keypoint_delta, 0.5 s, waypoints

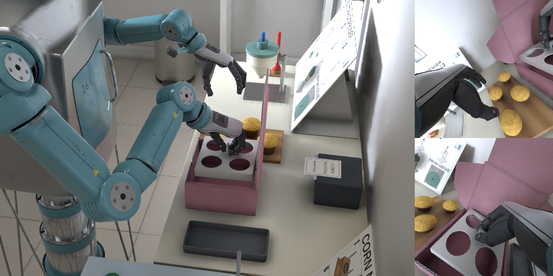R 53 838 1126, 9 96 28, 99 -5 -13, 2, tips 15 35 124, 21 53 125, 4 52 125. L 47 815 1362, 18 96 -20, -97 21 15, 67, tips 15 -6 124, 21 -89 126, 4 -88 125. Base. Camera 1785, 0 58 81, 100 0 0

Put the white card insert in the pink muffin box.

R500571500506500499497500500t500505499i500497499m500498499 L500500500495501501504499499t500500500i500500500m500500500 B500500500
